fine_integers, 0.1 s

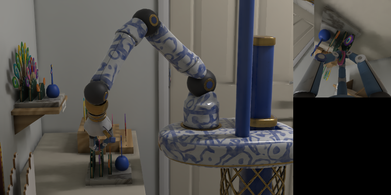R 453 162 925, 1 -52 -85, 100 3 0, 0, tips 0 -9 145, 4 3 145, -5 3 145. Base. Camera 385 1615 1394, -7 -98 -20, -100 7 -1
45304,16158,92468,18805,19378,-5296,0,0,-896,14546,403,349,14545,-542,337,14527,0,0,0

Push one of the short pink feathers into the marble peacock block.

45349,15518,91650,18805,19381,-5284,4494,0,2176,12246,-3013,-1751,10778,3005,-1724,10725,1,-2,0
